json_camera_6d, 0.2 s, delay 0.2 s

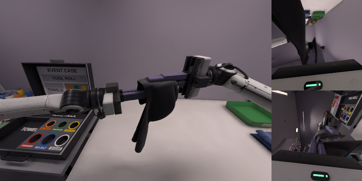R 47 -26 267, -97 11 -20, 0 88 48, 4. L 60 5 332, 98 -11 19, -22 -47 86, 4. Base. Head 12 30. Camera 1392, 0 -87 -50
{"right": {"position": [0.047, -0.026, 0.267], "rotation": [-0.230, -0.468, 0.853, 0.004, 0.876, 0.482], "gripper": 0.004}, "left": {"position": [0.060, 0.005, 0.332], "rotation": [0.008, 0.877, 0.481, -0.222, -0.468, 0.856], "gripper": 0.004}, "base": [0.000, 0.000, 0.000], "head": [0.209, 0.523]}

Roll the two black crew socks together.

{"right": {"position": [0.050, -0.009, 0.265], "rotation": [-0.223, -0.627, 0.746, -0.037, 0.770, 0.637], "gripper": 0.000}, "left": {"position": [0.060, 0.004, 0.332], "rotation": [0.008, 0.876, 0.482, -0.221, -0.469, 0.855], "gripper": 0.000}, "base": [0.000, 0.000, 0.000], "head": [0.209, 0.524]}
